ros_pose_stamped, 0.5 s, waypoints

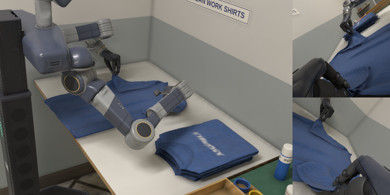R 542 -157 879, 12 29 -95, 36 88 31, 0, tips 14 39 125, 25 48 125, 7 50 126, -10 43 56, -22 42 51. L 495 271 871, 16 -38 -91, -34 84 -41, 0, tips 15 -39 125, 25 -48 125, 6 -49 126, -10 -43 56, -22 -42 51. Base. Camera -368 -1301 1692, 50 72 -47, 84 -54 7
right_pose: {position: {x: 0.5417, y: -0.1569, z: 0.8794}, orientation: {x: 0.191, y: 0.969, z: 0.154, w: 0.030}}
right_gripper: {position: 0.0000}
right_thumb: {thumb_x: 0.0142, thumb_y: 0.0388, thumb_z: 0.1251}
right_index: {index_x: 0.0245, index_y: 0.0483, index_z: 0.1251}
right_middle: {middle_x: 0.0067, middle_y: 0.0497, middle_z: 0.1257}
right_ring: {ring_x: -0.0101, ring_y: 0.0426, ring_z: 0.0557}
right_little: {little_x: -0.0218, little_y: 0.0418, little_z: 0.0510}
left_pose: {position: {x: 0.4953, y: 0.2708, z: 0.8707}, orientation: {x: -0.188, y: 0.959, z: -0.206, w: 0.041}}
left_gripper: {position: 0.0000}
left_thumb: {thumb_x: 0.0146, thumb_y: -0.0394, thumb_z: 0.1251}
left_index: {index_x: 0.0250, index_y: -0.0478, index_z: 0.1249}
left_middle: {middle_x: 0.0064, middle_y: -0.0488, middle_z: 0.1264}
left_ring: {ring_x: -0.0101, ring_y: -0.0428, ring_z: 0.0557}
left_little: {little_x: -0.0217, little_y: -0.0416, little_z: 0.0508}
base: {forward: 0.0000, left: 0.0000, turn_left: 0.000}

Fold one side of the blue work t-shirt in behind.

right_pose: {position: {x: 0.5620, y: -0.1457, z: 0.9173}, orientation: {x: 0.195, y: 0.970, z: 0.144, w: 0.029}}
right_thumb: {thumb_x: 0.0209, thumb_y: 0.0806, thumb_z: 0.1016}
right_index: {index_x: 0.0169, index_y: 0.0294, index_z: 0.1152}
right_middle: {middle_x: 0.0037, middle_y: 0.0301, middle_z: 0.1131}
right_ring: {ring_x: -0.0106, ring_y: 0.0422, ring_z: 0.0560}
right_little: {little_x: -0.0214, little_y: 0.0418, little_z: 0.0510}
left_pose: {position: {x: 0.4953, y: 0.2709, z: 0.8705}, orientation: {x: -0.188, y: 0.959, z: -0.206, w: 0.041}}
left_thumb: {thumb_x: 0.0204, thumb_y: -0.0802, thumb_z: 0.1023}
left_index: {index_x: 0.0165, index_y: -0.0291, index_z: 0.1156}
left_middle: {middle_x: 0.0032, middle_y: -0.0284, middle_z: 0.1127}
left_ring: {ring_x: -0.0106, ring_y: -0.0424, ring_z: 0.0561}
left_little: {little_x: -0.0210, little_y: -0.0408, little_z: 0.0517}
base: {forward: -0.0002, left: 0.0000, turn_left: 0.000}
